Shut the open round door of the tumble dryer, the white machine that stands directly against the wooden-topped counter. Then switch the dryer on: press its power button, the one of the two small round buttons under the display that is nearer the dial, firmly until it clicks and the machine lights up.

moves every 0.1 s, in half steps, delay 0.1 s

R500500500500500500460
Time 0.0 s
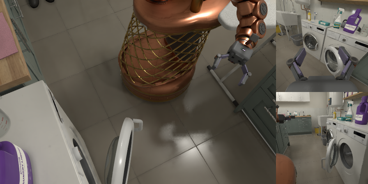C564 R578685356449507414415480548096e572640427

R490504494503500497460
R478516482508500492460e485484489
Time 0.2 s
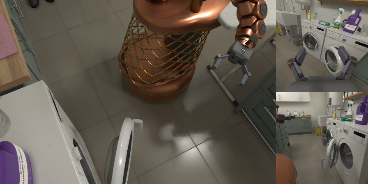C564 R577685355450508414415480548089e571640426

R459530470515500486460e480468482
R447546462523502483460e460472476
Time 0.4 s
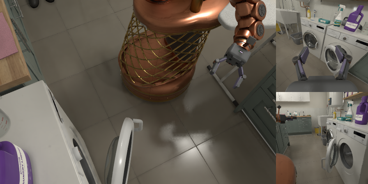C564 R573688352450515415414482548072e570637425

R432556462528502478460e432484468
R427566465529502475460
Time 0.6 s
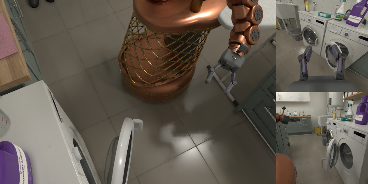C564 R567694348450526417413483547054e564635421

R424572471529500475460e415496467
R424578478530500477460e422494470
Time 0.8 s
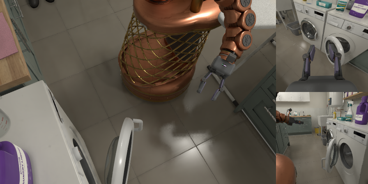C564 R559701344452538421413486546035e555635418

R421582486530502477465
R425584492527504476500
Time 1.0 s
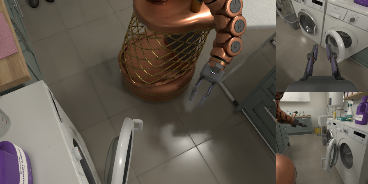C564 R551710342455550426412488546017e548636415

R426584498525504476500e422512478
R429586501526502478500e434510471
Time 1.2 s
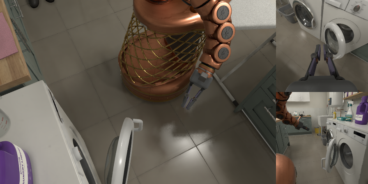C564 R543719342458560432412491547000e540638412

R429588505526502480500
R432590507524504480500
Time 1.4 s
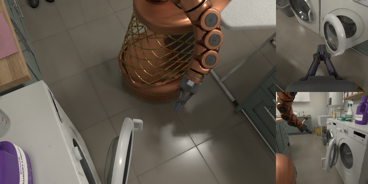C564 R536728342462569438412493547000e534639409

R432590509520504481500
R432588509519504484500
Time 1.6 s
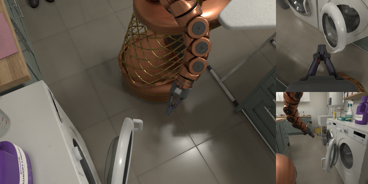C564 R529738343465575444412495548000e527644407

R435588510519504484500e448540477
R437592510517506484500
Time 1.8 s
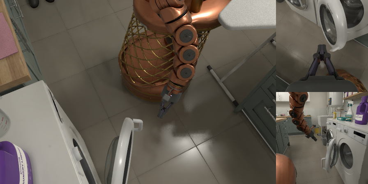C564 R522747343469581450413496549000e521648405

R441594509515506486500
R442594506514506487500
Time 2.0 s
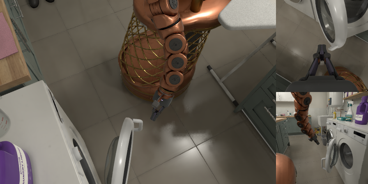C564 R516757344472585456414498551000e518654402

R447586499510504490500
R454582496507504492500
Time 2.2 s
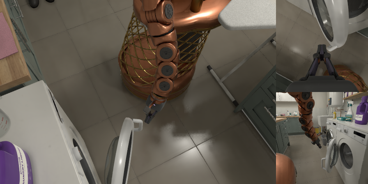C564 R510766344474588460415499553000e515660399

R467566489
R477548487502502498500
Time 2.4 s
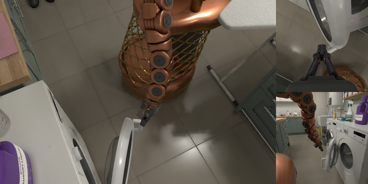C564 R506774343475589462416500554000e515665396

R490526490
hold
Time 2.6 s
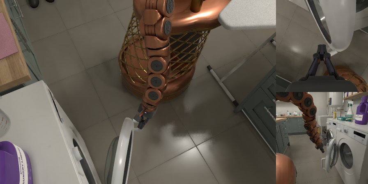C564 R505777342475589462416500554000e516668394

hold
hold
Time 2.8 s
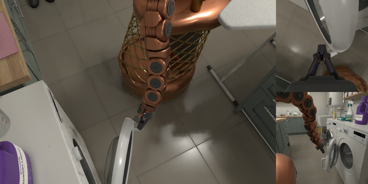C564 R505777342476589462416500554000e516668394

hold
R484500503498502500500
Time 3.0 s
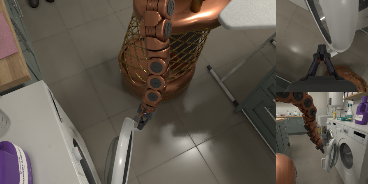C564 R505777342476589462416500554000e516668394

R471500508
R461498510497504503500
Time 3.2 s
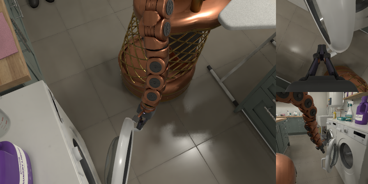C564 R502777343475589462416500555000e513669395

R459498509497506503500
R455498508497506503500e468502503
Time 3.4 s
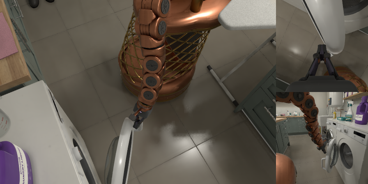C564 R498777343474588461417500556000e510669397

R446498508498506502500
R434500508497508503500
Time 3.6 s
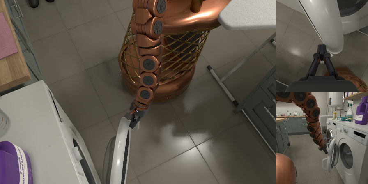C564 R492777344472588461419500558000e506669397

R424500508497510503500e455506510
R415500506495510505500e455510508
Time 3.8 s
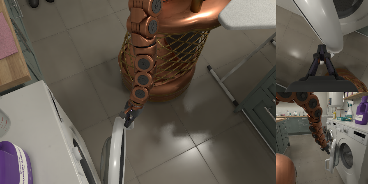C564 R485777345470587460421500561000e502670399

R415500502495510505500e457508507
R416500500495512503500
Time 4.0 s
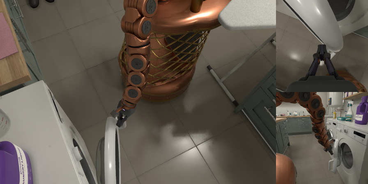C564 R476777345467585460423500564000e497671399

R415500494495512503500
R416498490495510505500
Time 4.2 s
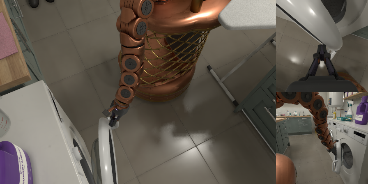C564 R467777344464584460426500567000e493672399

R420500489495510505500
R428500487495508505500
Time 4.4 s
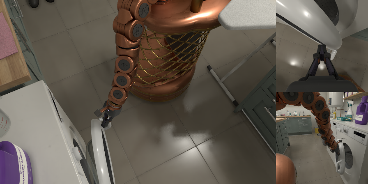C564 R458777343462583460428500570000e490673398

R435500485497508505500
R446498487497506503500
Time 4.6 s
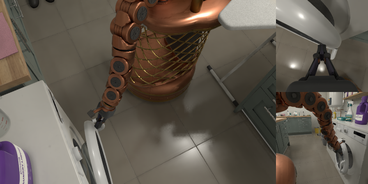C564 R451777342459582460430500572000e488674397

R456500487497506503500
R465500489
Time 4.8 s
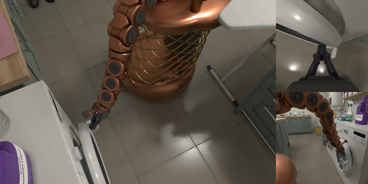C564 R446777340458581460432500573000e486675395

R471500490
R474500491
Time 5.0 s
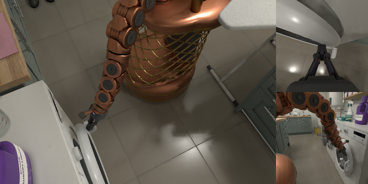C564 R444777339457581460432500574000e485676394

R476500493
R476500493
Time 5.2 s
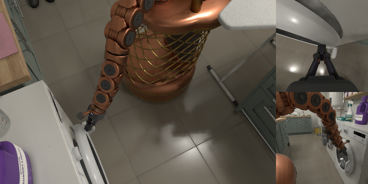C564 R443777339458582461432500573000e484676393

R476500491498502502500
R476500493
